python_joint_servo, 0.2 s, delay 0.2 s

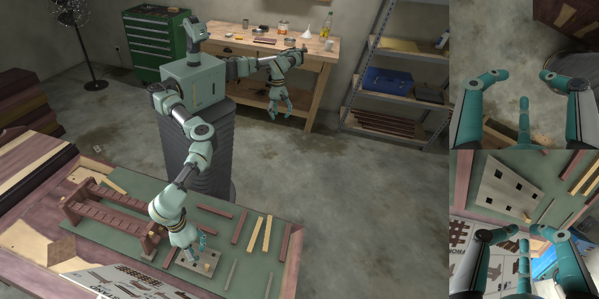R joints 92 3 101 69 -44 -100 -68, 599 -479 143, 32 16 -94, 85 39 35, 23, tips 0 -20 146, 16 10 147, -17 10 147. L joints 101 60 -80 138 -123 113 -56, 386 240 273, 26 -5 -97, -14 -99 2, 59, tips 0 37 146, 33 -19 147, -33 -19 147. Torso joints 333. Base. Camera 934 -697 969, -52 53 -67, 70 72 3
right.servo_j([1.597, 0.057, 1.764, 1.196, -0.762, -1.754, -1.189])
right.gripper.move(0.023)
right.move_thumb(0.000, -0.020, 0.146)
right.move_index(0.016, 0.010, 0.147)
right.move_middle(-0.017, 0.010, 0.147)
left.servo_j([1.767, 1.040, -1.405, 2.409, -2.151, 1.977, -0.983])
left.gripper.move(0.059)
left.move_thumb(0.000, 0.037, 0.146)
left.move_index(0.033, -0.019, 0.147)
left.move_middle(-0.033, -0.019, 0.147)
torso.move(0.333)
base.move(0.000, 0.000, 0.000)

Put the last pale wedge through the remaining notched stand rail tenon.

right.servo_j([1.516, 0.066, 1.768, 1.056, -0.742, -1.661, -1.131])
right.move_thumb(0.000, -0.019, 0.146)
right.move_index(0.017, 0.010, 0.147)
left.servo_j([1.767, 1.040, -1.405, 2.410, -2.151, 1.977, -0.982])
left.gripper.move(0.060)
left.move_thumb(0.000, 0.038, 0.146)
